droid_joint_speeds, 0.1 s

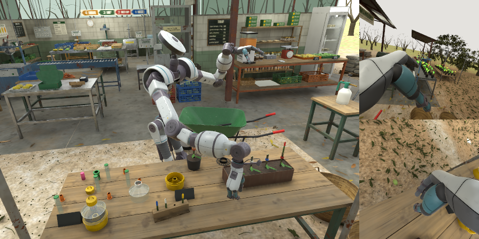R joints 68 36 -26 48 28 -98 94, 823 -578 165, 9 39 -92, -20 -90 -40, 23, tips 22 36 154, 34 80 155, 9 79 154. L joints 46 61 13 135 35 -89 84, 591 450 714, 81 -21 -55, -49 -75 -44, 119, tips 21 13 152, 30 -130 154, 6 -130 154. Torso joints 540. Base. Camera 1054 -1535 1041, -48 77 -42, 85 52 -2

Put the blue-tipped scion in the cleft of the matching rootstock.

[-0.36, 0.43, 0.18, 0.29, 0.11, 0.04, 0.07, 0.81, 0.000, 0.000, 0.000, 0.000, 0.000, 0.000, 0.000, 0.000, 0.000, -0.02, -0.01, 0.00, 0.00, -0.01, 0.01, 0.00, 0.00, 0.000, 0.000, 0.000, 0.000, 0.000, 0.000, 0.000, 0.000, 0.000, 0.004, 0.000, 0.000, 0.00]
